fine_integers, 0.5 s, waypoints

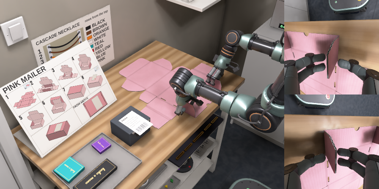R 458 -109 35, 10 41 -91, -3 91 41, 23, tips 0 -21 130, 12 19 130, -12 19 130. L 460 95 35, 9 -41 -91, 5 91 -41, 24, tips 0 22 130, 12 -20 131, -12 -20 131. Base. Camera -27 933 927, 50 -57 -65, -76 -65 -1
45773,-10851,3472,-124,29718,6348,2341,0,-2109,12955,1152,1942,13024,-1151,1942,13024,46005,9483,3467,415,29730,-6350,2436,0,2152,13000,1152,-1992,13070,-1151,-1996,13063,0,0,0

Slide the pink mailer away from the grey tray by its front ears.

45741,-10836,3495,-122,29713,6349,2370,0,-2150,12962,1152,1959,13027,-1152,1959,13027,45840,9407,3506,420,29721,-6354,2477,0,2146,13009,1151,-1951,13085,-1152,-2051,13084,-25,-33,-2
